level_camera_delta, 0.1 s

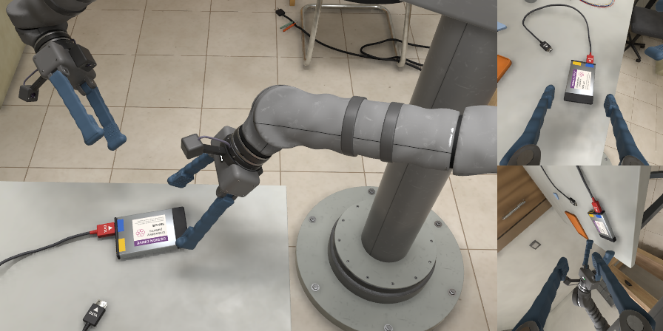R -226 653 541, 52 30 -80, 30 82 49, 50. L -101 739 455, -61 78 -13, -20 0 98, 105. Camera 800, 1 80 59, 100 -1 0

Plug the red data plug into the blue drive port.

R500500500 L516448503500500500500
